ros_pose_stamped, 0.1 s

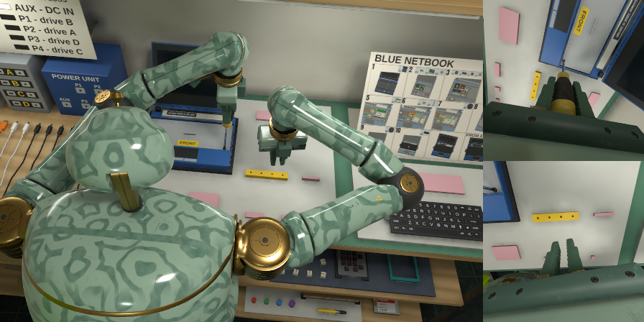R 411 -271 973, 5 1 -100, 17 -99 0, 13. L 513 -130 1020, 0 1 -100, 100 8 0, 29. Base. Camera -251 -205 1842, 60 2 -80, 8 -100 3
right_pose: {position: {x: 0.4108, y: -0.2714, z: 0.9731}, orientation: {x: -0.996, y: -0.084, z: -0.028, w: 0.002}}
right_gripper: {position: 0.0128}
left_pose: {position: {x: 0.5132, y: -0.1300, z: 1.0195}, orientation: {x: -0.677, y: -0.736, z: -0.003, w: 0.004}}
left_gripper: {position: 0.0288}
base: {forward: 0.0000, left: 0.0000, turn_left: 0.000}

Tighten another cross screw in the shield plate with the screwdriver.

right_pose: {position: {x: 0.4114, y: -0.2716, z: 0.9726}, orientation: {x: -0.996, y: -0.084, z: -0.027, w: 0.002}}
left_pose: {position: {x: 0.5146, y: -0.1305, z: 1.0194}, orientation: {x: -0.664, y: -0.747, z: -0.002, w: -0.002}}
left_gripper: {position: 0.0003}
